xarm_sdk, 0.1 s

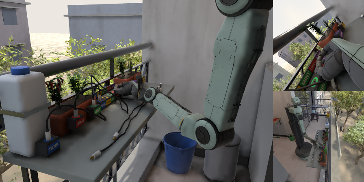R 713 -81 54, 83 53 -17, 54 -84 4, 0, tips 21 50 129, 26 61 131, 7 51 78, -13 50 69. Base. Camera -155 613 371, 68 -68 -28, -70 -71 0
arm.set_servo_cartesian([712.8, -81.3, 53.9, 165.5, -80.0, 47.1])
arm.set_gripper_position(0)
arm.move_thumb(21.3, 50.1, 128.9)
arm.move_index(25.6, 61.4, 130.6)
arm.move_middle(6.7, 51.3, 78.1)
arm.move_ring(-13.3, 49.9, 69.4)
base.move(0.0, 0.0, 0.0)

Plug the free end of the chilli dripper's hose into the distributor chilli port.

arm.set_servo_cartesian([717.4, -72.7, 39.4, 179.4, -81.1, 34.5])
arm.move_thumb(27.8, 80.0, 105.3)
arm.move_index(32.1, 33.2, 106.3)
arm.move_middle(8.7, 53.3, 76.1)
arm.move_ring(-13.3, 50.9, 67.4)
